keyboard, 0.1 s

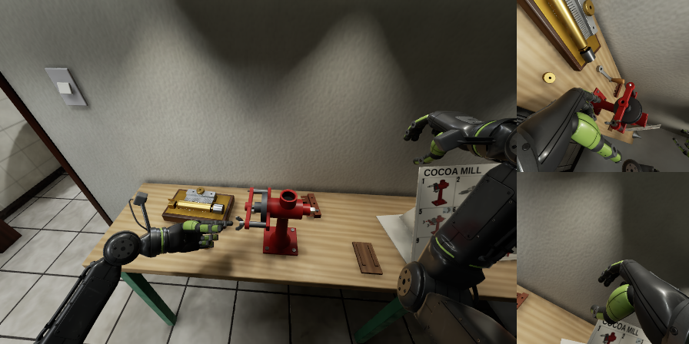R 365 257 398, 3 88 47, 6 -47 88, 46, tips 15 16 124, 24 77 126, 6 77 125, -10 40 66, -21 39 60. L -88 444 316, 99 -12 3, -8 -75 -66, 72, tips 15 13 123, 16 -105 124, 6 -43 74, -10 -40 65, -21 -39 58. Base. Head 4 40. Camera 605, 0 64 77, 100 0 0

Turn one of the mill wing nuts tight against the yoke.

L> r2 k2 e1 j1
